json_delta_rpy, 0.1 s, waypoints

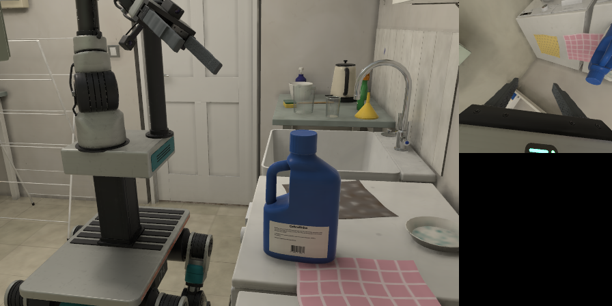R 356 388 454, 65 64 -41, -75 48 -45, 92. Camera 1060 571 504, -94 -17 -31, -17 99 -2

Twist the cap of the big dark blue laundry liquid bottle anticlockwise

{"arm": {"position": {"x": -31.0, "y": 73.2, "z": -27.5}, "rotation": {"roll": -23.2, "pitch": 1.8, "yaw": 27.8}}}
